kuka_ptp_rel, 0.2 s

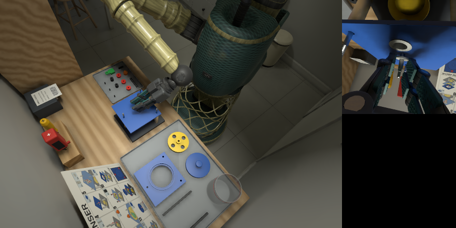R joints 132 32 63 135 71 99 -47, 619 -129 140, 68 -45 -58, 57 82 4, 22. Torso joints 473. Camera 916 192 879, -42 -22 -88, -60 80 9

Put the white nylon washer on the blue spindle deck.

GRIP(36.9)
